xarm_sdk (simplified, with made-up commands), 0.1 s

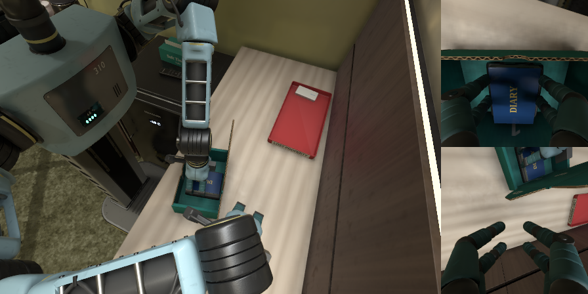R 565 -135 1079, 2 31 -95, 5 95 32, 25, tips 19 -21 131, 19 21 131, -19 21 131, -19 -21 131. L 398 1 897, 0 0 -100, -28 96 0, 65, tips 19 40 131, 19 -41 131, -19 -41 131, -19 40 131. Base. Camera 550 -237 1534, -19 50 -84, 91 42 4
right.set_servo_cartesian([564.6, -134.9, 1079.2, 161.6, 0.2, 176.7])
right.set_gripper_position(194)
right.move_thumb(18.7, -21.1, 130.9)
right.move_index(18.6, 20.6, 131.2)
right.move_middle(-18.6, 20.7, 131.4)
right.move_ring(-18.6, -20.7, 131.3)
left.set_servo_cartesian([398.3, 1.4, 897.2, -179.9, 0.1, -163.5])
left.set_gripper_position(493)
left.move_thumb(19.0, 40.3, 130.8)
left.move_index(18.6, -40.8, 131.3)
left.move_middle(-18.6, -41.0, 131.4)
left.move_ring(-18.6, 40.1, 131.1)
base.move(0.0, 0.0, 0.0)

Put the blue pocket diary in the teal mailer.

right.set_servo_cartesian([564.5, -134.8, 1079.2, 161.7, 0.1, 176.7])
right.set_gripper_position(193)
right.move_thumb(18.7, -20.3, 131.4)
right.move_index(18.6, 20.3, 131.8)
right.move_middle(-18.6, 20.5, 131.7)
right.move_ring(-18.6, -20.5, 131.2)
left.set_servo_cartesian([397.9, 2.1, 896.6, -179.9, 0.1, -163.5])
left.set_gripper_position(308)
left.move_thumb(19.0, 35.8, 130.3)
left.move_index(18.6, -33.3, 130.3)
left.move_middle(-18.6, -33.5, 130.4)
left.move_ring(-18.6, 32.6, 130.1)
base.move(0.1, 0.1, 0.0)
